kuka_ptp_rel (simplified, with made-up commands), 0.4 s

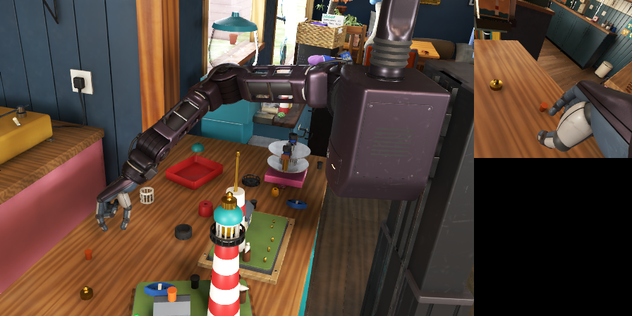R joints 82 32 -108 86 57 -33 68, 581 -39 74, -7 28 -96, 98 21 -1, 16, tips 13 19 104, 13 59 106, 6 37 62, -8 34 55, -18 33 50. Torso joints 739. Base. Camera 313 762 652, 0 -90 -44, -100 -2 5

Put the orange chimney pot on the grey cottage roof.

PTP_REL {A1 -1.82, A2 -7.38, A3 0.89, A4 -8.77, A5 -5.50, A6 -5.33, A7 10.64}
GRIP(15.7)
